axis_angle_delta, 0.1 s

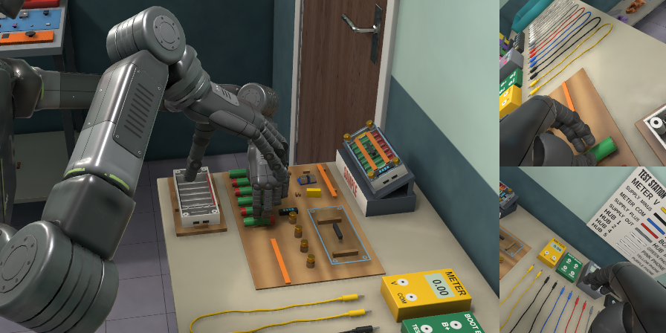R 434 -229 358, 0 0 -100, 100 0 0, 96, tips 15 -12 123, 21 106 124, 4 106 125, -13 107 122, -28 104 102. L 546 123 36, 0 0 -100, 1 100 0, 6, tips 15 -37 125, 24 -57 125, 6 -58 126, -10 -40 66, -22 -39 59. Base. Camera 300 -1028 856, 16 84 -52, 98 -19 0

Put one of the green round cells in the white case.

right position: 0.0 0.0 0.0; rotation: 0.39 0.91 -0.12 0.1
left position: 0.0 0.0 -0.6; rotation: -0.13 -0.99 0.00 0.4; gripper: 1.3; thumb: 0.0 0.5 0.0; index: 0.0 -0.5 0.0; middle: 0.0 -0.4 0.0; ring: 0.0 0.0 0.0; little: 0.0 0.0 0.0
base: 0.0 0.0 0.0
